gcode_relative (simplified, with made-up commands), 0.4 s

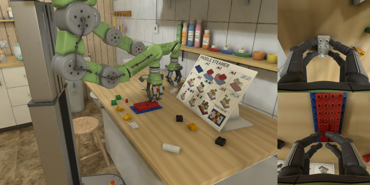R 419 44 916, 0 0 -100, -33 95 0, 7, tips 18 -12 146, 18 11 146, -18 12 147, -18 -12 147. L 631 407 883, 0 0 -100, -94 -33 0, 25, tips 18 20 146, 18 -21 146, -18 -22 146, -18 19 146. Base. Camera 221 -983 1360, 10 93 -36, 99 -11 -2

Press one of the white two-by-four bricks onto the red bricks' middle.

T1 G91 G1 X-7.0 Y-3.0 Z-8.7 A0.1 B0.2 C0.1 S7.2
T2 G91 G1 X0.3 Y0.2 Z-0.4 A0.0 B0.0 C0.0 S9.6
T2 M100 (index) -1.0 0.2 -0.6
T2 M100 (middle) -1.0 -0.6 0.2
T2 M100 (ring) -0.5 0.6 1.2
